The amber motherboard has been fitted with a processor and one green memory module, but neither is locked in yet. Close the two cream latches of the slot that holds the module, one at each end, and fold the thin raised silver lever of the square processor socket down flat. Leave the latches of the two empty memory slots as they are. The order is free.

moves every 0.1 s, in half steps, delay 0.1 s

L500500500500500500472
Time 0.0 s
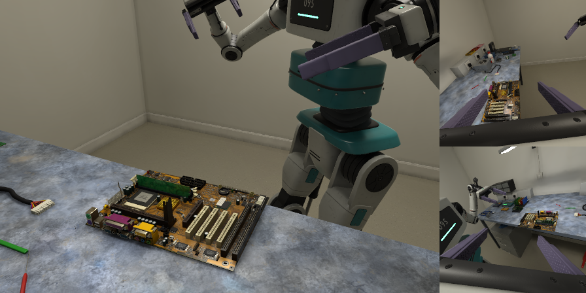C527 R500531502524539411410543494128e515565595 L537536396415545526531504595128e631570389

L491504495501496499500
L478510488503490497500
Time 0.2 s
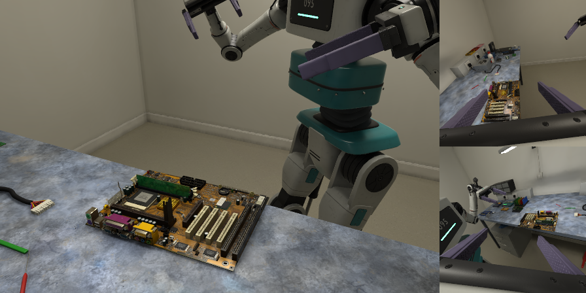C527 R500531502524539411410543494128e515565595 L536536396415545526531504595128e631570389

L457518481504482496500
L436528475506474494500
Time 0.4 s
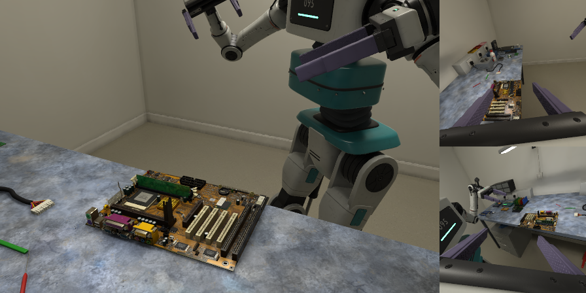C527 R500531502524539411410543494128e515565595 L533537394414546522526503596100e632569388

L424536475510468493500
L419542481510464493500
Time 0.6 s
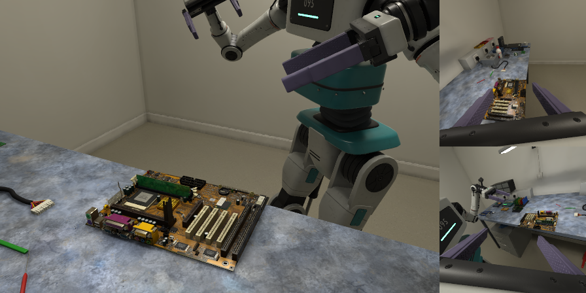C527 R500531502524539411410543494128e515565595 L525541391414548515516499599100e632567386

L419544489510464493500
L422546501510464493500
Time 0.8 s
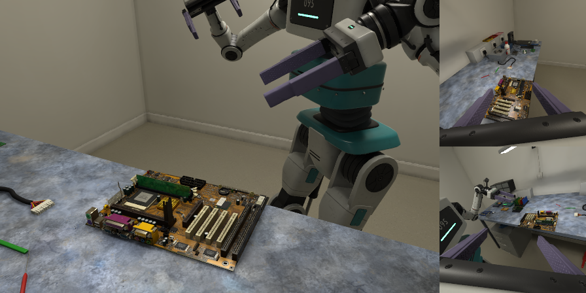C527 R500531502524539411410543494128e515565595 L517546389414551505503495600100e631563383

L436540506508468494500
L456530508507476496500e471434458
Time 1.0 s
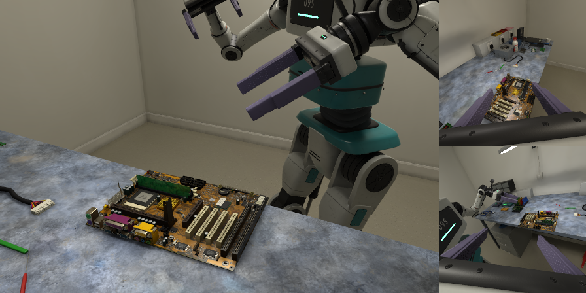C527 R500531502524539411410543494128e515565595 L508551390416553495489492599100e628557377

L469524512506482497500e478424462
L471522516504484496500e475388457
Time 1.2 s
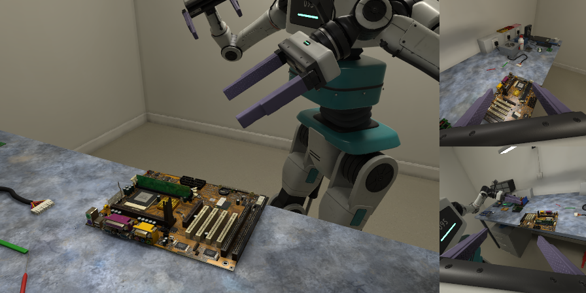C527 R500531502524539411410543494128e515565595 L504554390417555490481490598100e625550373

L476520510504486496500e475388465
L487516502504488498500e478438485
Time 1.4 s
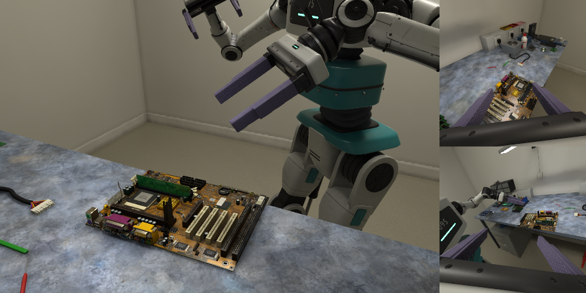C527 R500531502524539411410543494128e515565595 L501556392419556485475489596100e622538368

L492512503504490498500e473486494
L492512506503492497500e467512497
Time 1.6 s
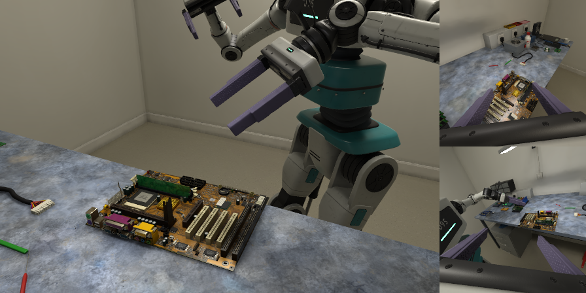C527 R500531502524539411410543494128e515565595 L500558392420557483471487595100e619530366

L492512506501492499500e470528499
L493512507501492499500e466540504
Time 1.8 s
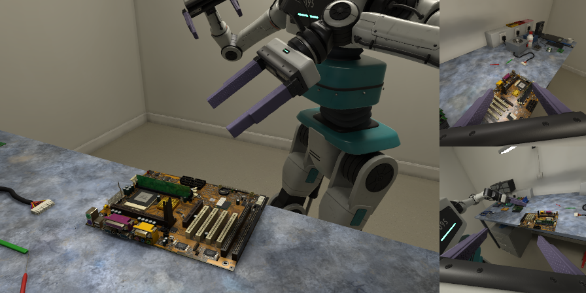C527 R500531502524539411410543494128e515564595 L499559392421558481467487594100e616531365

L493510507503492497500e466540504
L492512506503492497500e465534505
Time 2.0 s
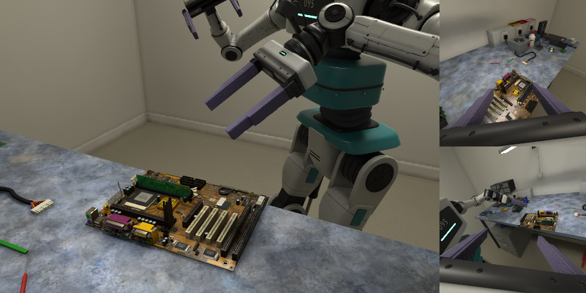C527 R500531502524539411410543494128e515565595 L499560393422558478464486592100e613536366

L490516507503490497500e461536507
L488526513506480494500e431560517
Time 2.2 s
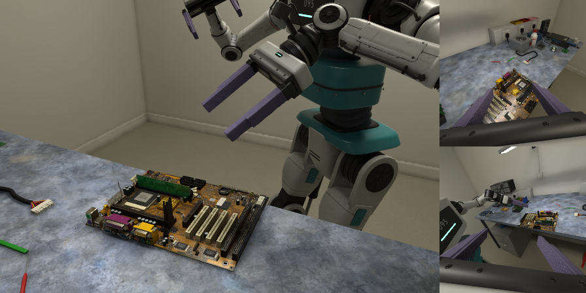C527 R500531502524539411410543494128e515565595 L498562394423560476461486591100e609539366

L485538519508470491500
L474546516508464491500
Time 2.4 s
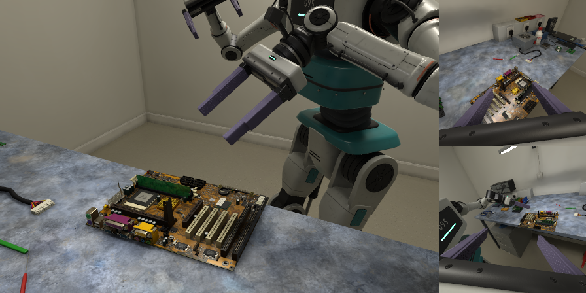C527 R500531502524539411410543494128e515565595 L496565395427562472453485587100e602545368

L463550509510464493500
L456554505511464491500e411532542
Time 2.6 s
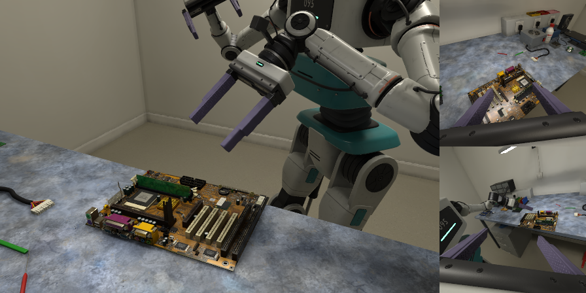C527 R500531502524539411410543494128e515565595 L493570397433565464441483579100e590554372

L456558505510464490500e416506533
L458558504508466491500e424494530
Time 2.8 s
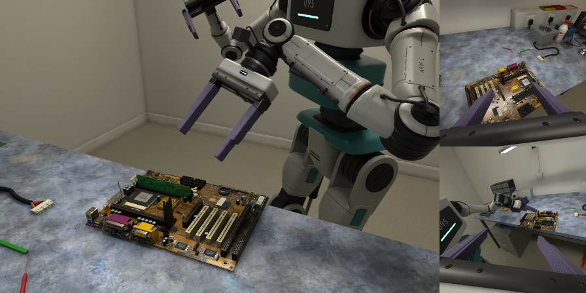C527 R500531502524539411410543494128e515565595 L488576397441569458430482569100e580558377

L462558505508466491500e434490529
L470554505508470494500e447490527
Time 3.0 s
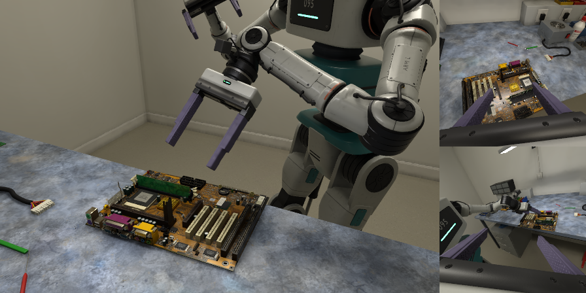C527 R500531502524539411410543494128e515565595 L483583398450572453421483559100e572558380

L479546505507476496500e461492521
L487534502507484496500e473494513
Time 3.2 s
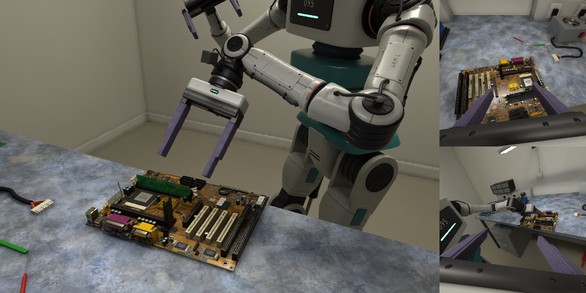C527 R500531502524539411410543494128e515564595 L480589398457575450414484549100e565556383

L492520500504490496500e485494507
L497510500501496499500e493496504
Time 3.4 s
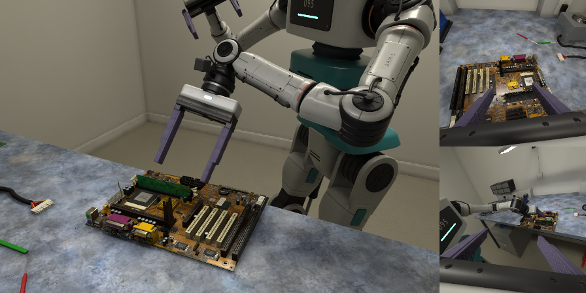C527 R500531502524539411410543494128e515565595 L479592398461577449411484544100e562556385

hold
L500500500
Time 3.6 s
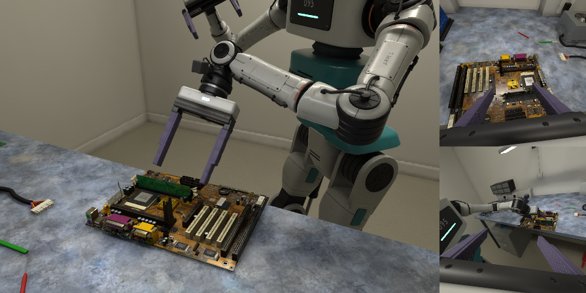C527 R500531502524539411410543494128e515564595 L479593398462577449411484543100e561555386

hold
L499502499
L493510493501500501500e504492490
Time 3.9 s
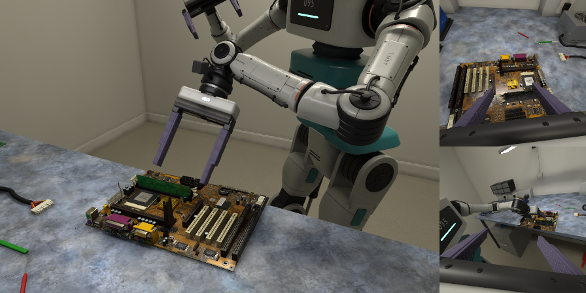C527 R500531502524539411410543494128e515565595 L479593398462577449411484543100e561555385

L490520488502502504500e510486484
L491524489502502507500e512488484
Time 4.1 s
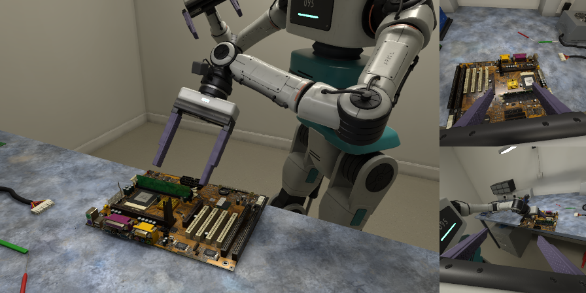C527 R500531502524538411410543494128e515565595 L478594398461577449411484543100e561555385

L497524497503500508500e512492487
L499518501503500506500e508496491
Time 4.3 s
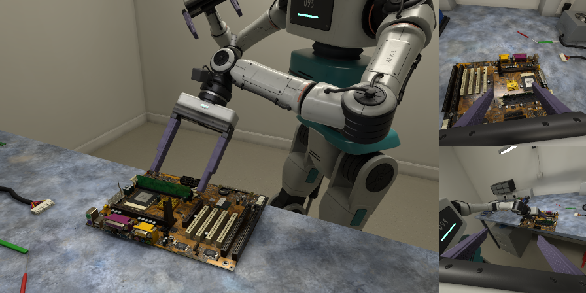C527 R500531502524539411410543494128e515565595 L477596396459576450412481543100e562553383

L497510503502500504500e506496494
L493504504501500501500e494492500
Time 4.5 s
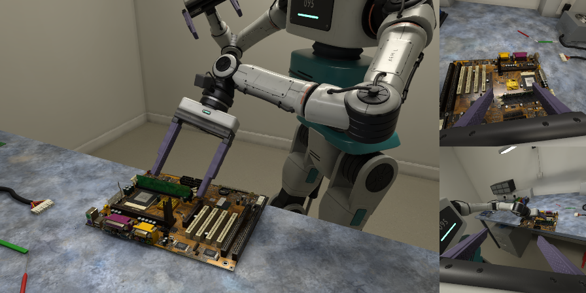C527 R500531502524538411410543494128e515565595 L477598396457576450412479543100e563553382

L490500504498500496500e483486503
L490498504497500492500e478482506
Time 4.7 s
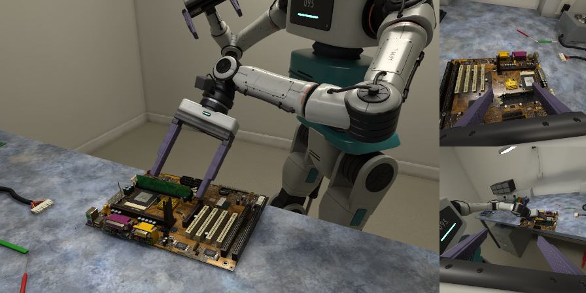C527 R500531502524539411410543494128e515564595 L476599397457575451412478543100e563552382

L492500503497500492500e479482508
L494504503498500493500e483486506
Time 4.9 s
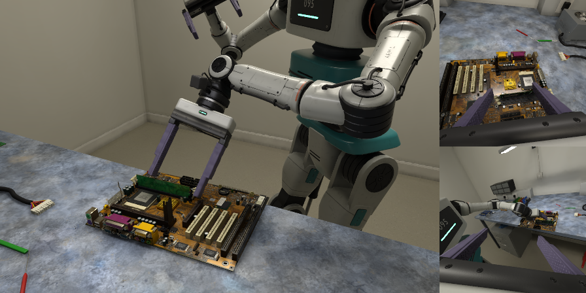C527 R500531502524539411410543494128e515565595 L475599397459576450412481543100e560550383

L496508502498500493500e486490506
L497506500e492494503
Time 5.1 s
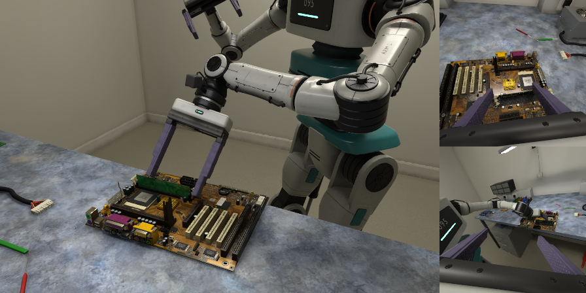C527 R500531502524539411410543494128e515565595 L475599397461577449411484543100e558548384

hold
hold
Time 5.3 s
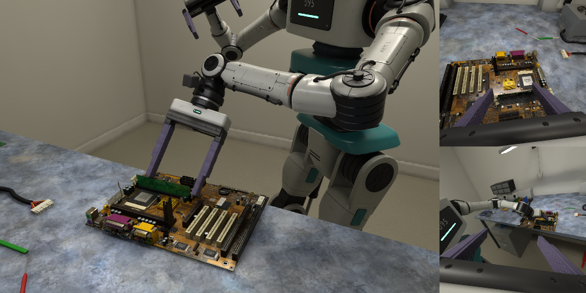C527 R500531502524538411410543494128e515565595 L474599397462577449411485543100e557547384

hold
L500504497499500499489
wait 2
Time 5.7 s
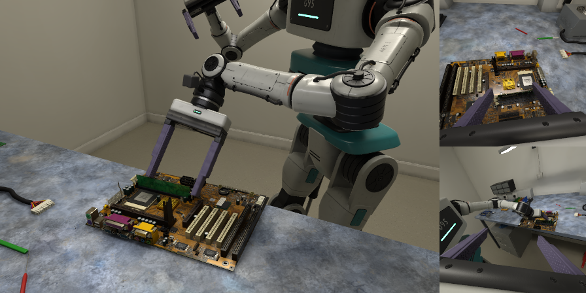C527 R500531502524538411410543494128e515565595 L474599397462577449411485543100e557547384

hold
hold
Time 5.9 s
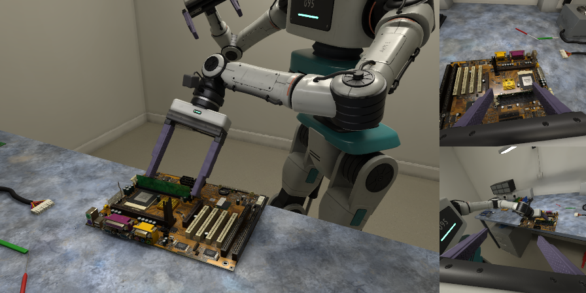C527 R500531502524538411410543494128e515565595 L474599398462577449411485544096e557547384

L500506497
hold
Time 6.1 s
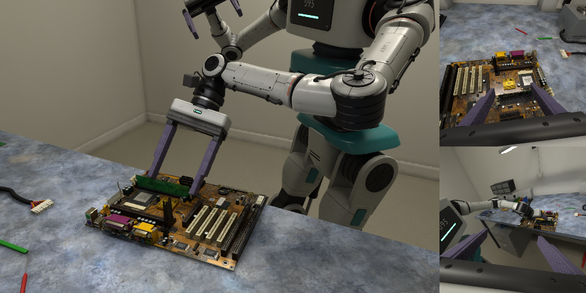C527 R500531502524538411410543494128e515565595 L475599397462577449411485544090e557547384

hold
L503494497e500486494
L506482497498502496500e494470492
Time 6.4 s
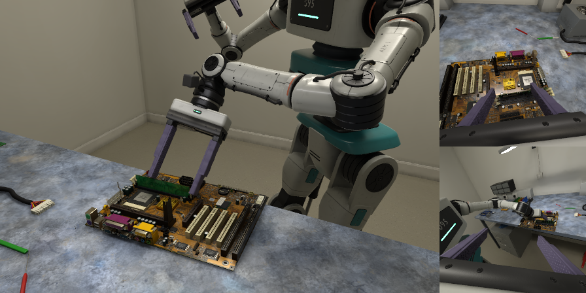C527 R500531502524538411410543494128e515565595 L475599397462577449411486543090e557547384

L497474500495502487500e475464506
L486474509492500482500e458466524
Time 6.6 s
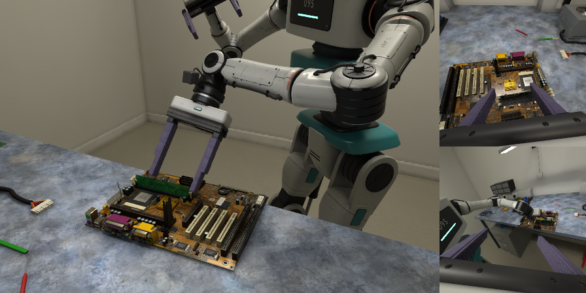C527 R500531502524539411410543494128e515565595 L475597397464577448411488544089e557544383

L462480519492498482500e439464547
L443490525491498483500e428470567
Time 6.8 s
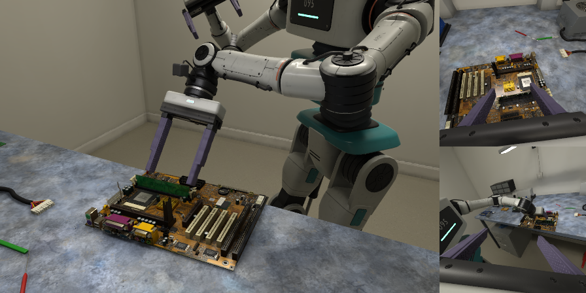C527 R500531502524539411410543494128e515565595 L473594398469578446411496544089e552541385

L438500527491492483500e424482588
L444508527491484483500e423480607
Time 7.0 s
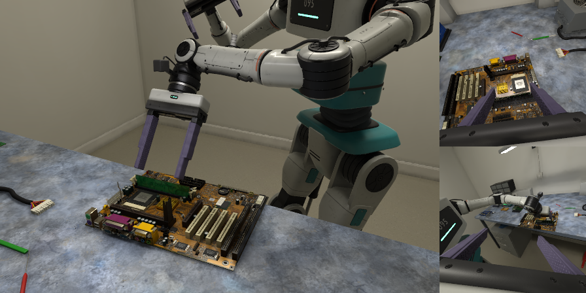C527 R500531502524539411410543494128e515565595 L466593401476578443410503543089e544537392

L458510521491486483500e440480601
L475510512491494486500
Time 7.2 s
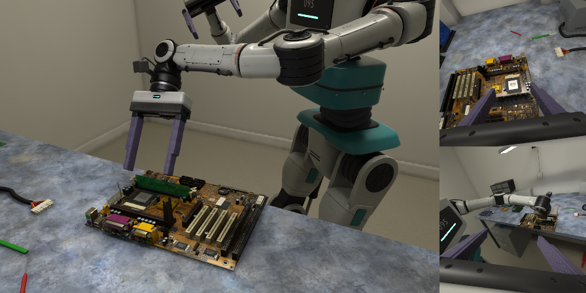C527 R500531502524539411410543494128e515565595 L460594404485578439408511537089e536535404

L490510504496498490500
hold
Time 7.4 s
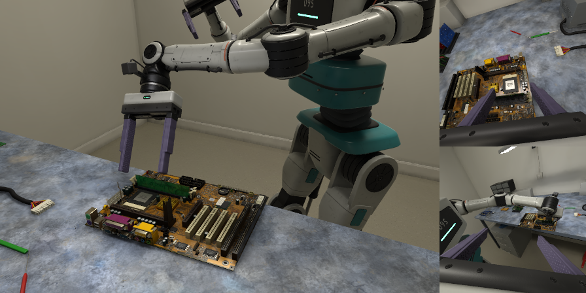C527 R500531502524539411410543494128e515564595 L458595405491577437408517534089e531534413

hold
L500500500499502501500
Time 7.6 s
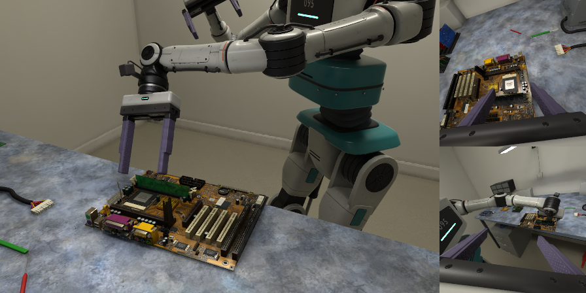C527 R500531502524539411410543494128e515565595 L458596405491577437408518534089e530534415

hold
L500502500
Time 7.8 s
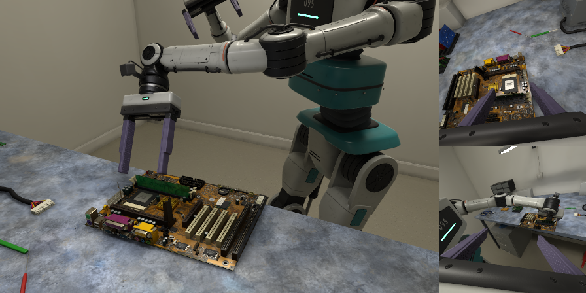C527 R500531502524539411410543494128e515565595 L458596405491576436408518535089e531534415

L497508500498498496500
L494514500496498490500
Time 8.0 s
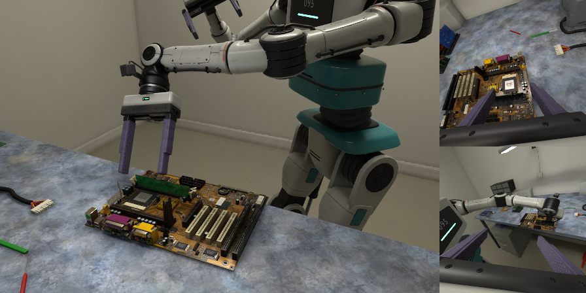C527 R500531502524539411410543494128e515565595 L458596405491576436408518535089e531534415

L497516500494498489500
L501512499496500493500
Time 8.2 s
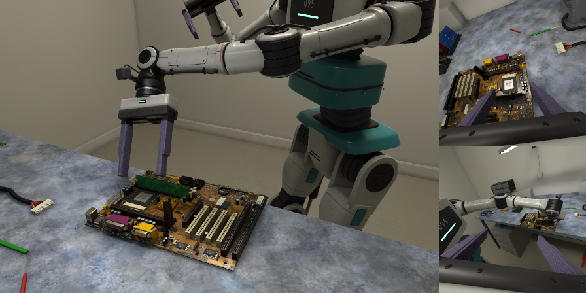C527 R500531502524539411410543494128e515565595 L457598405495575434409523533089e529535419

L506506497
L508500497502500504500
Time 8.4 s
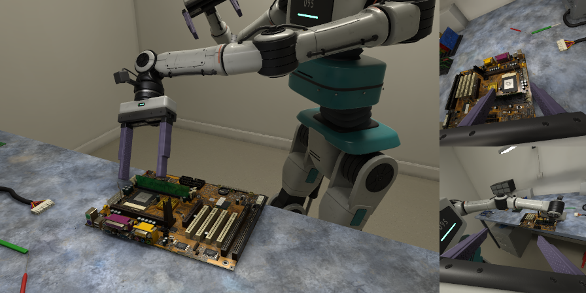C527 R500531502524539411410543494128e515565595 L458599404497575434409525533089e529535422

L508498497504500507500
L508500494506500508500
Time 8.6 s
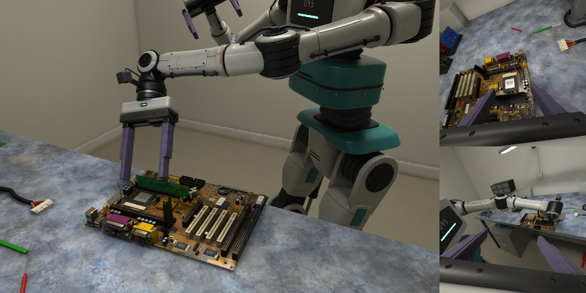C527 R500531502524538411410543494128e515565595 L459599404495575434409523533089e529536420

L507502496504500507500
L506508497504498507500
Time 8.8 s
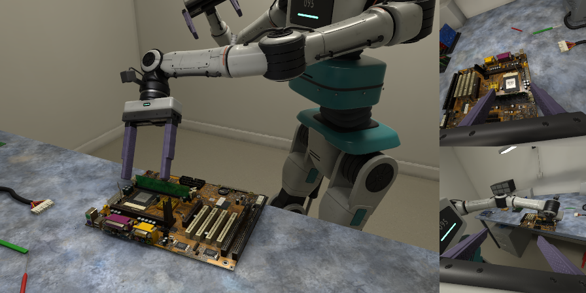C527 R500531502524538411410543494128e515565595 L459599403493576436408520534089e531535415

L501508499503498506500
hold
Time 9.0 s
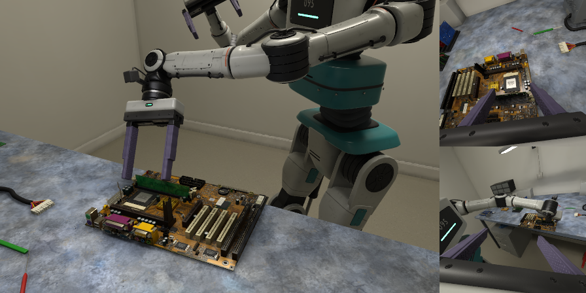C527 R500531502524538411410543494128e515565595 L460599403491577436407517533089e532536413

hold
L501508499501500501489
hold
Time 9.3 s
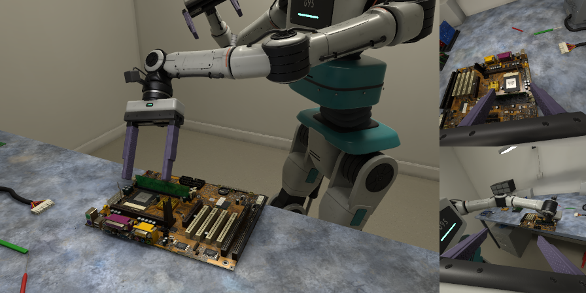C527 R500531502524538411410543494128e515565595 L460599403491576436407517533089e532536413

hold
hold
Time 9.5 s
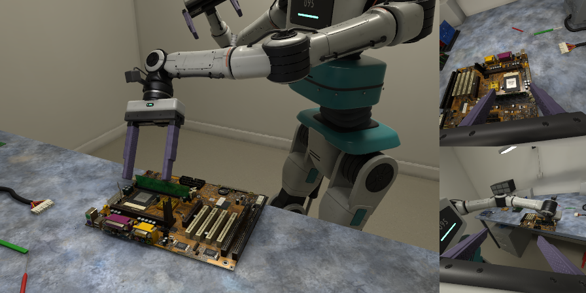C527 R500531502524538411410543494128e515565595 L460599403491576436407516533083e532536412

hold
hold
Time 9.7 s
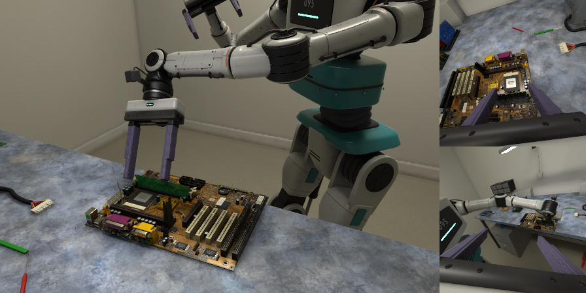C527 R500531502524538411410543494128e515565595 L460599404491576436407516533080e532536412

L497498497501500499500
L494486500
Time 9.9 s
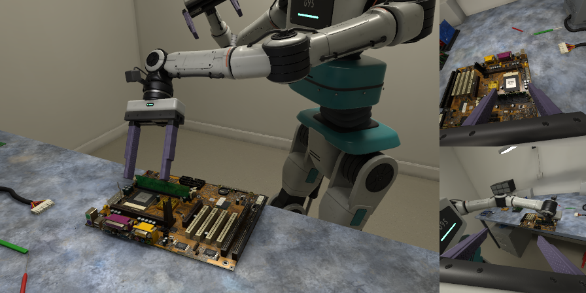C527 R500531502524538411410543494128e515565595 L460599404490577436407516533080e532536412

L491476492503504508500
L488472486508508518500
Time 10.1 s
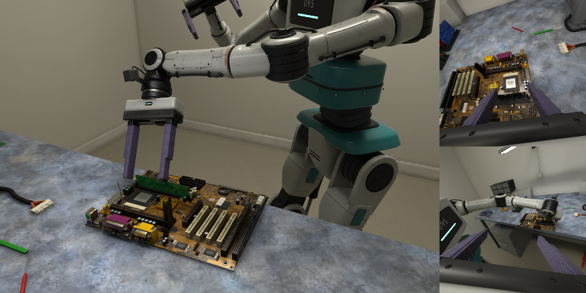C527 R499531502524538411410543494128e515565595 L459598403491577437407517533078e531535413

L477474478508508521500
L467478480506506520500
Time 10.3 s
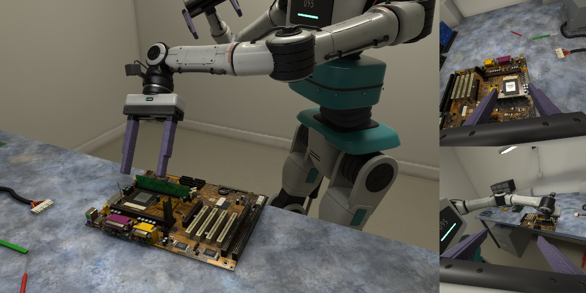C527 R500531502524538411410543494128e515565595 L458595402484578439407509536078e534534407

L474486489
hold
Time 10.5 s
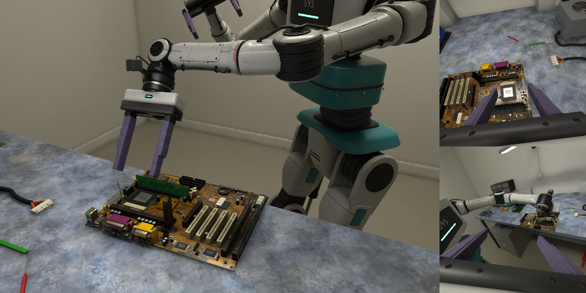C527 R500531502524538411410543494128e515565595 L455592400477577441408502538078e536533403

hold
hold
